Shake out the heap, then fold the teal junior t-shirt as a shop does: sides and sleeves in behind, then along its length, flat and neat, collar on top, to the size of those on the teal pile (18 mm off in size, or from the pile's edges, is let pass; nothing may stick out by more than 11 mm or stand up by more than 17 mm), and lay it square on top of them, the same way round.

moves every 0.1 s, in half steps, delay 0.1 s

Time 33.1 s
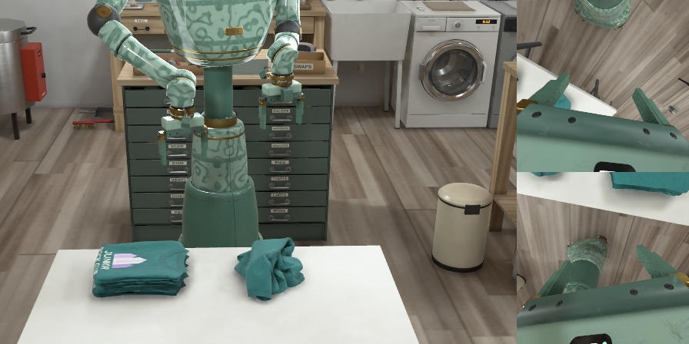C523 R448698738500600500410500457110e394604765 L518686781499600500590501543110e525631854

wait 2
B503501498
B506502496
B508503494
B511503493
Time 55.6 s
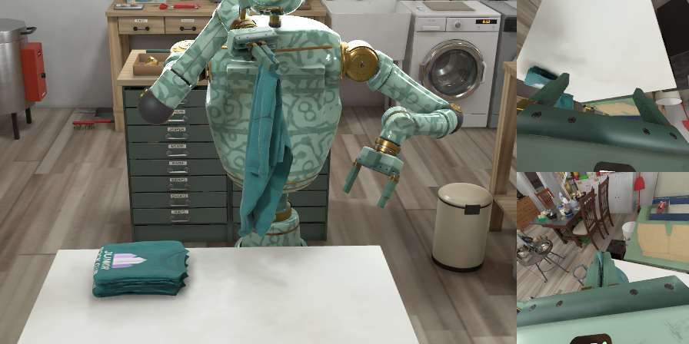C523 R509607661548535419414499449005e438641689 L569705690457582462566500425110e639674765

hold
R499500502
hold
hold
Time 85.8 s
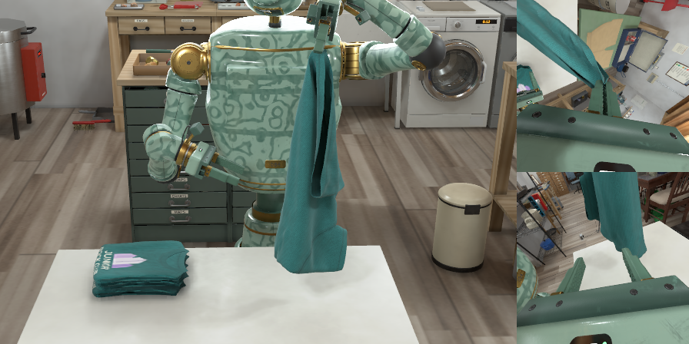C523 R490684677592537486485500401070e434706743 L533600659476562426501423436003e606609703

hold
R498500499500500500506
R496498501
R491496504500500500504
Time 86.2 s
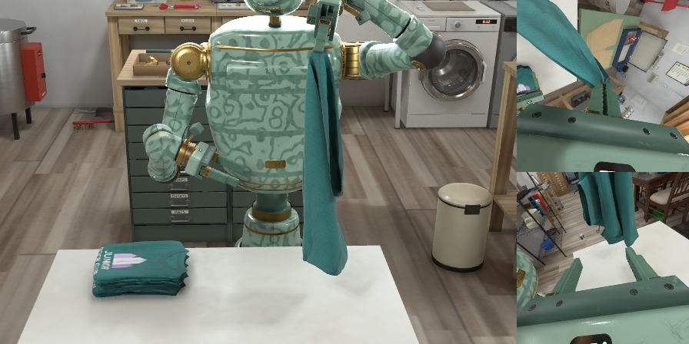C523 R490684677592537486485500401076e434706743 L533600659476562426501423436003e606609703

R484492504
R478492505
R476492504
R476492506
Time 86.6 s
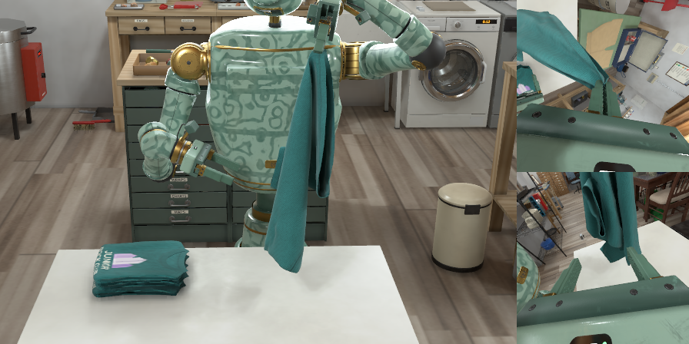C523 R485683678592537486485500401080e430704744 L533600659476562426501423436003e606609703

R474492506
R474492506
R472492505500502500500e484496506
R469492507e483496508
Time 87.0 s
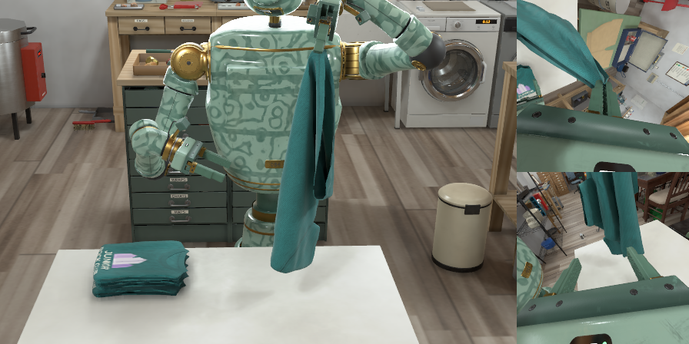C523 R480681679592537486485500401080e426703745 L533600659476562426501423436003e606609703

R467492506e477492509
R466492506500502500500e475490508
R463490507e475492510
R461490506500502500500 L499500502
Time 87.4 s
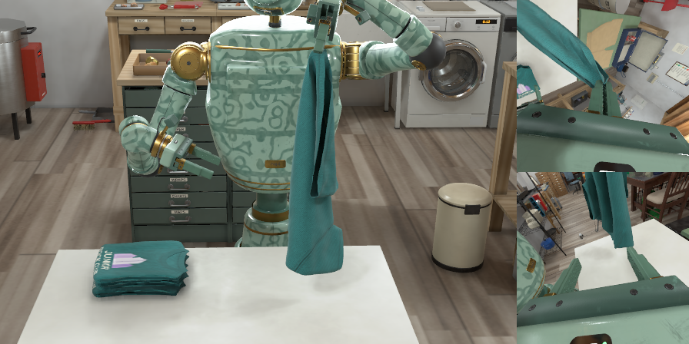C523 R472679680591537484483500401080e420702747 L533600659476562426501423436003e606609703

R459490506
R459492506500502500500
R472494505
hold
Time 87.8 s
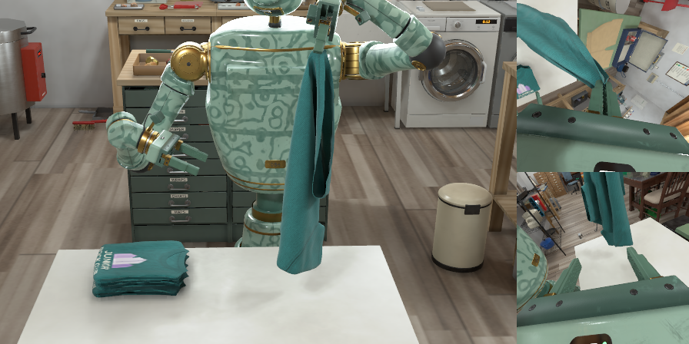C523 R465678681591537483482500402080e414699749 L533601659476562426501423436003e606609703

hold
hold
hold
R499500502
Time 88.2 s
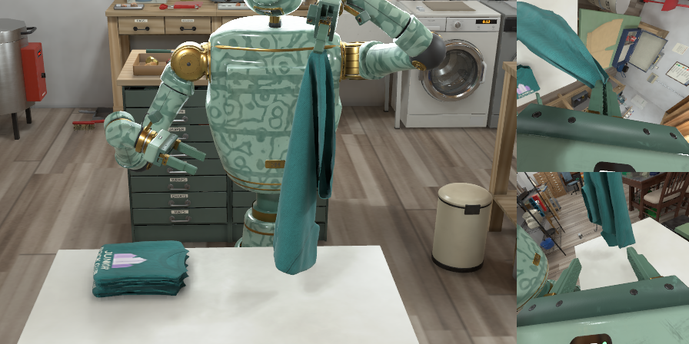C523 R465678681591538483482500402080e414699749 L533601659476562426501423436003e606609703

hold
hold
hold
hold
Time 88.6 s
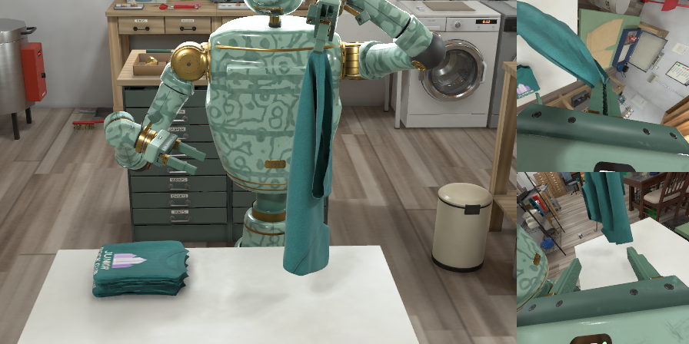C523 R464678681591538483482500402080e414699749 L533601659476562426501423436003e606609703

hold
hold
hold
hold
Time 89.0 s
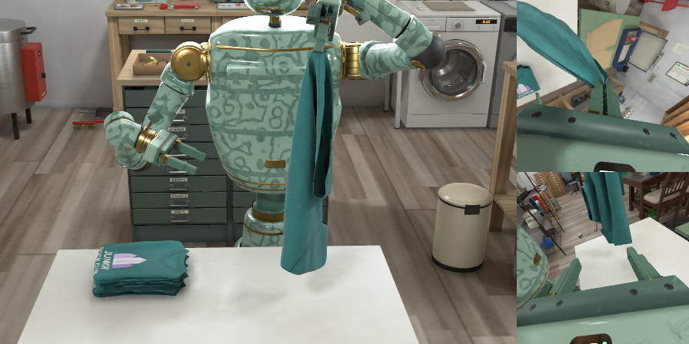C523 R464678681591538483482500402080e414699749 L533601659476562426501423436003e606609703

hold
hold
hold
hold
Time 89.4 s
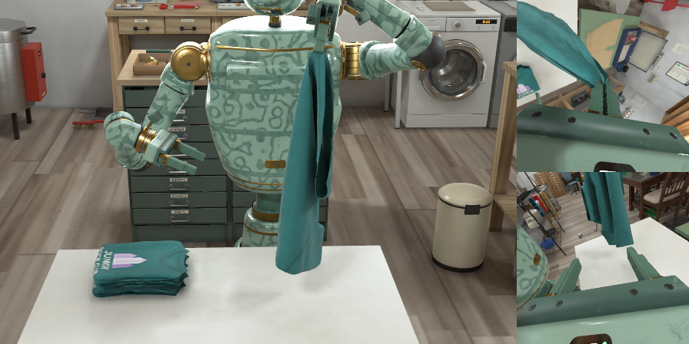C523 R464678681591538483482500402080e414699749 L533601659476562426501423436003e606609703

hold
hold
hold
hold
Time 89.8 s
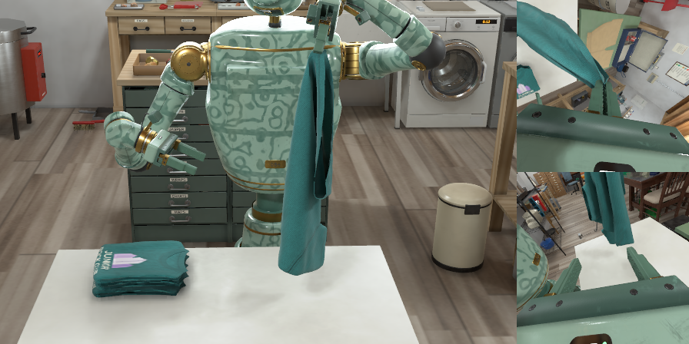C523 R464678681591538483482500402080e414699749 L533601659476562426501423436003e606609703

hold
hold
hold
hold
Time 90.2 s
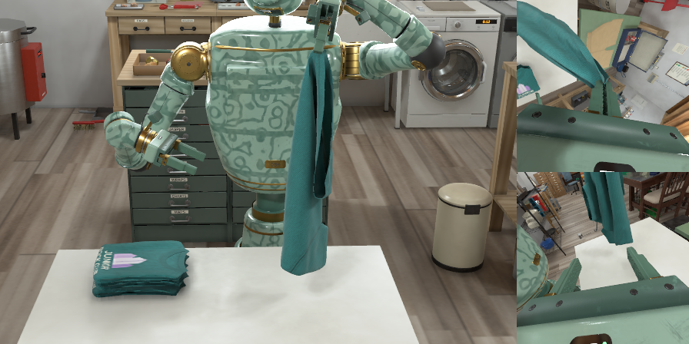C523 R464678681591538483482500402080e414699749 L533601659476562426501423436003e606609703

hold
hold
hold
hold
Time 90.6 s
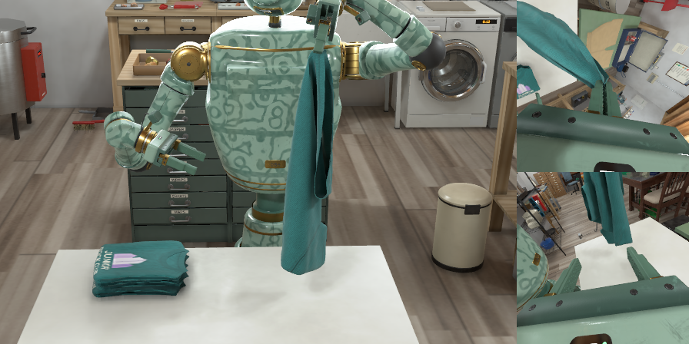C523 R464678681591538483482500402080e414699749 L533601659476562426501423436003e606609703

hold
hold
hold
hold
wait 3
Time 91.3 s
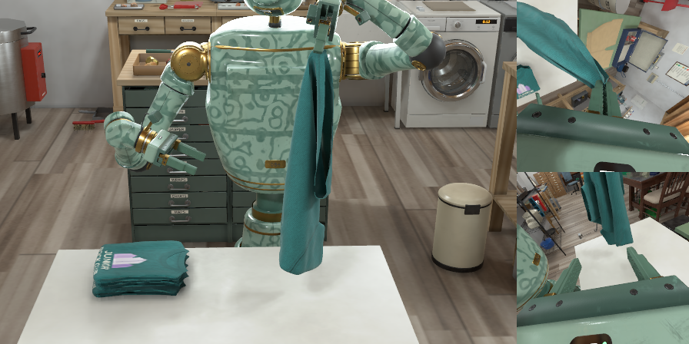C523 R464678681591538483482500402080e414699749 L533601659476562426501423436003e606609703

hold
hold
hold
hold
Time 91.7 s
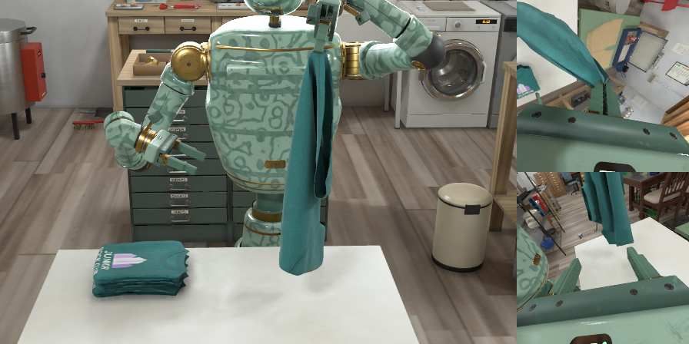C523 R464678681591538483482500402080e414699749 L533601659476562426501423436003e606609703

hold
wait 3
R502500501498502499500 L501498498500496500500
R504502501499504498500 L501498496500492500500
R504502501499506498500 L501498496500490500500
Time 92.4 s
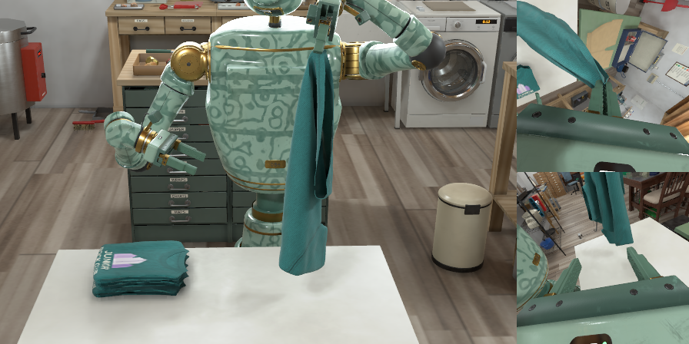C523 R465678681591537482481500402080e415700750 L533600659477562425502424436003e605608703

R504502501499506498500 L503498497500488500500
R506504502499506496500 L503496495498488499500
R505504503499508496497 L502496494498488499500
R506504502499508496500 L502498494500486500500
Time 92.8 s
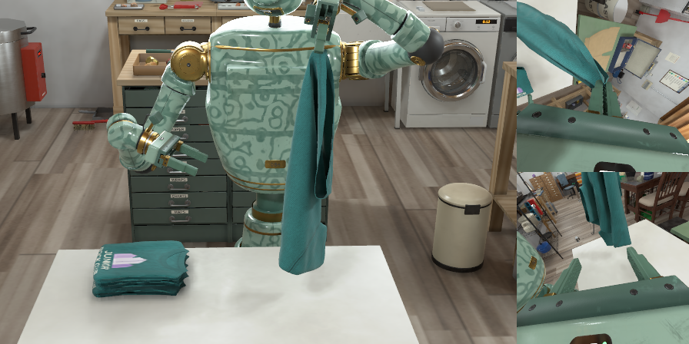C523 R466678681591535478477499403080e418702752 L534600658483562423507423436003e604606703

R506504502497508495500 L502496494500484500500
R508504502497508495500e533516515 L502496494500484500500
R508504502499508496500 L502496494500484500500
R508506502499510496500 L504498493500484500500
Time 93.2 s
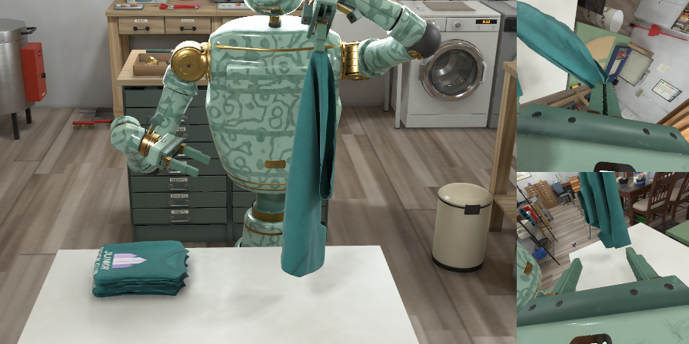C523 R467679682591531472471499404077e423705755 L534600656491562422514423437003e602602704

R508506502497510495500 L502498492500484500500
R508506502497510495500 L502498494500482500500
R508504502497510495497 L502496494500482500500
R508504502498510493500 L504496493498482499500
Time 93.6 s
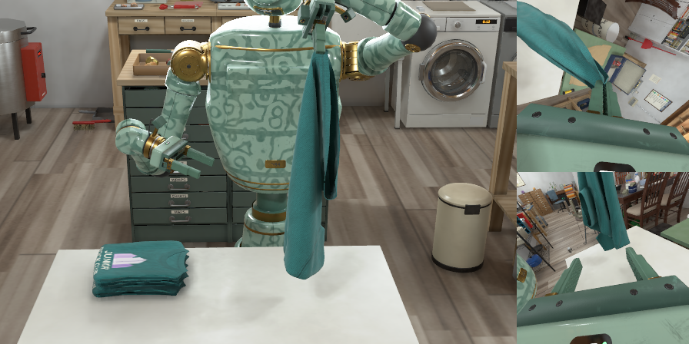C523 R469681682589527465464498407077e432708760 L534600654502562422523424440003e598596705

R508506502498508493500 L502496492500482500500
R508506502499508496500 L502496492500484500500e481486501
R508504502499510496500 L502496494500484500500e481488501
R508504502497510495500 L502498494500484500500
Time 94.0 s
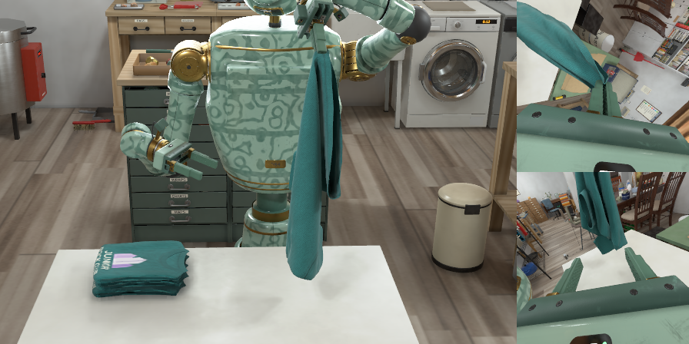C523 R470682682588523459458499409074e437709763 L535599652511562423529423443003e595593706

R508506502497508495500 L503496495498482499500
R508504502497508495500 L503496495498484499500
R506504502499508496497e540502512 L503496495500484500500
R506504502499508496500 L502498494500486500500
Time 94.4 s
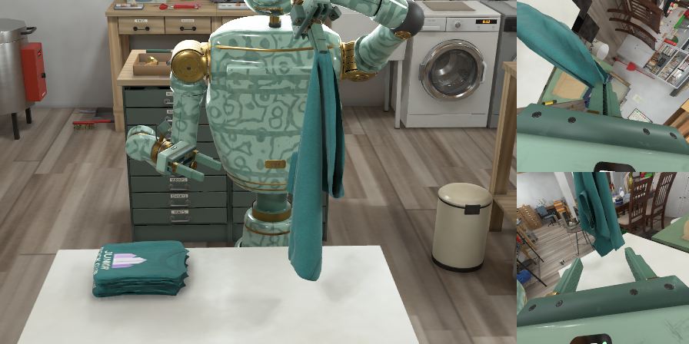C523 R472683682586519452451499413074e447711767 L535599651522562425537423447003e590589707

R506504502499508496500 L501498496498486499500
R506504502499506496500 L501498496500488500500
R506502502499506498500 L501496498499490502500
R504502501499506498500 L501498498499490502500
